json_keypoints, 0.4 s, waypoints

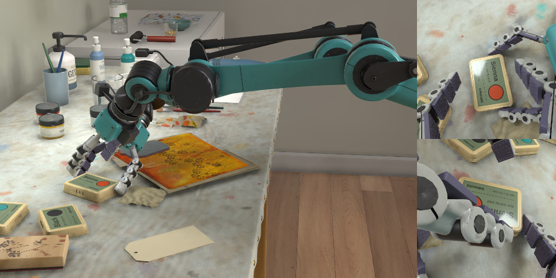R 904 -35 10, 42 64 -64, 84 -55 0, 111. L 914 -25 69, 53 -34 -78, -54 -84 0, 91. Camera 608 1341 608, 4 -94 -34, -100 -4 -1
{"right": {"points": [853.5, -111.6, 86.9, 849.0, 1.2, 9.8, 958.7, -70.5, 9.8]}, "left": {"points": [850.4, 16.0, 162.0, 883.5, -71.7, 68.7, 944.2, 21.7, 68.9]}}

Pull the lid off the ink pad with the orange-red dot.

{"right": {"points": [853.3, -112.0, 86.8, 853.9, -2.8, 9.7, 952.8, -67.1, 9.6]}, "left": {"points": [853.1, 13.6, 151.2, 886.7, -74.1, 58.1, 947.2, 19.2, 58.5]}}
